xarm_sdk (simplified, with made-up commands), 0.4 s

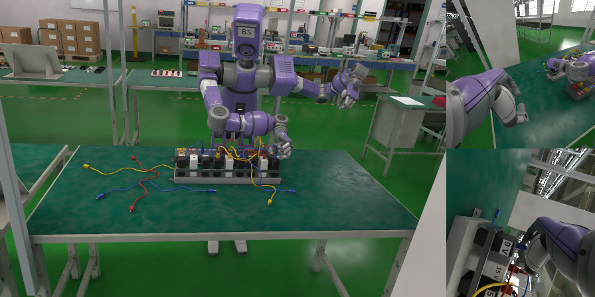R 545 67 120, 61 -72 -34, 77 64 2, 0, tips 16 36 105, 18 57 108, 7 46 63, -10 43 55. L 290 432 264, -5 -45 -89, -99 13 -1, 9, tips 17 -30 106, 18 -64 108, 7 -44 74, -10 -40 66. Base. Camera 1750 -324 692, -91 13 -40, 11 99 7
right.set_servo_cartesian([544.8, 66.5, 120.0, 176.3, 70.0, 126.4])
right.set_gripper_position(0)
right.move_thumb(15.7, 36.2, 105.4)
right.move_index(18.4, 57.0, 108.2)
right.move_middle(6.8, 45.5, 62.6)
right.move_ring(-10.2, 43.5, 55.3)
left.set_servo_cartesian([290.4, 432.0, 263.9, -179.4, -26.6, -97.9])
left.set_gripper_position(83)
left.move_thumb(17.2, -29.7, 106.1)
left.move_index(17.7, -64.2, 107.6)
left.move_middle(6.5, -43.9, 73.9)
left.move_ring(-10.0, -40.4, 65.9)
base.move(0.0, 0.0, 0.0)

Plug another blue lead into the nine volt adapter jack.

right.set_servo_cartesian([544.6, 65.1, 119.8, 176.2, 70.0, 126.4])
right.set_gripper_position(3)
right.move_thumb(19.1, 46.9, 100.3)
right.move_index(20.9, 44.7, 101.2)
right.move_middle(6.8, 45.5, 62.5)
right.move_ring(-10.1, 43.5, 55.2)
left.set_servo_cartesian([291.1, 432.0, 263.9, -179.4, -26.6, -97.8])
left.set_gripper_position(84)
left.move_thumb(17.2, -29.4, 106.3)
left.move_index(17.2, -64.7, 108.5)
left.move_middle(6.5, -43.9, 74.0)
left.move_ring(-10.0, -40.4, 65.3)
base.move(0.1, 0.1, 0.0)
